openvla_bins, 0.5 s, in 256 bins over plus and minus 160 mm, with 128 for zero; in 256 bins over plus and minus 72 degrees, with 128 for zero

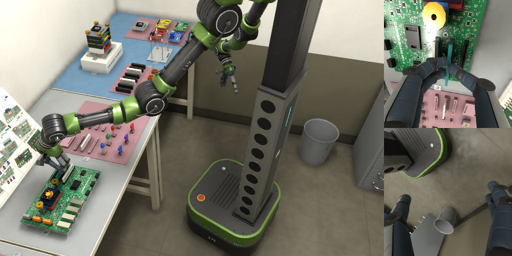R 227 -243 2151, 9 89 45, -44 -37 82, 126, tips 0 -75 146, 12 74 147, -12 74 147. L -507 155 1368, 12 73 68, -96 -8 25, 0, tips 0 8 144, 12 -7 146, -12 -7 146. Base. Camera 2000, 2 -72 -70

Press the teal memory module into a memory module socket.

128 128 128 128 128 128 255 128 128 128 128 128 128 128 128 128 129 132 132 128 128 128 0 128 128 129 128 128 128 128 128 128 128 128 128
